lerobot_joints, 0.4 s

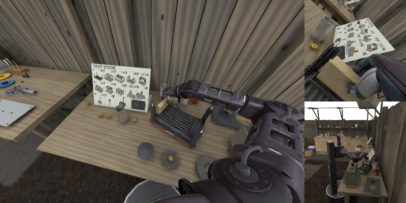R joints 49 76 -56 117 64 -43 14, 491 -262 874, 20 0 -98, 85 49 18, 17, tips 13 23 104, 20 53 105, 5 53 105, -9 36 47, -18 35 43. Torso joints 584. Base. Head -22 46. Camera 126 -33 1306, 65 -26 -72, -37 -93 0
{"j1.pos": 49.2, "j2.pos": 76.0, "j3.pos": -55.8, "j4.pos": 116.7, "j5.pos": 63.6, "j6.pos": -43.4, "j7.pos": 13.5, "grip.pos": 21, "thumb_x.pos": 13.2, "thumb_y.pos": 23.3, "thumb_z.pos": 104.1, "index_x.pos": 20.2, "index_y.pos": 52.9, "index_z.pos": 105.4, "middle_x.pos": 5.1, "middle_y.pos": 52.9, "middle_z.pos": 105.3, "ring_x.pos": -8.5, "ring_y.pos": 36.1, "ring_z.pos": 47.3, "little_x.pos": -18.3, "little_y.pos": 35.1, "little_z.pos": 43.0, "t1.pos": 584.1, "forward.pos": 0.0, "left.pos": 0.0, "turn_left.pos": 0.0, "pan.pos": -21.9, "tilt.pos": 45.9}

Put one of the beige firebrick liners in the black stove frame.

{"j1.pos": 48.7, "j2.pos": 75.8, "j3.pos": -56.3, "j4.pos": 115.5, "j5.pos": 65.2, "j6.pos": -41.9, "j7.pos": 10.2, "grip.pos": 3, "thumb_x.pos": 14.4, "thumb_y.pos": 40.7, "thumb_z.pos": 98.6, "index_x.pos": 18.8, "index_y.pos": 44.9, "index_z.pos": 102.0, "middle_x.pos": 5.1, "middle_y.pos": 44.6, "middle_z.pos": 100.8, "ring_x.pos": -8.6, "ring_y.pos": 36.4, "ring_z.pos": 47.2, "little_x.pos": -17.9, "little_y.pos": 34.3, "little_z.pos": 43.6, "t1.pos": 584.2, "forward.pos": 0.0, "left.pos": 0.1, "turn_left.pos": 0.0, "pan.pos": -21.8, "tilt.pos": 45.9}
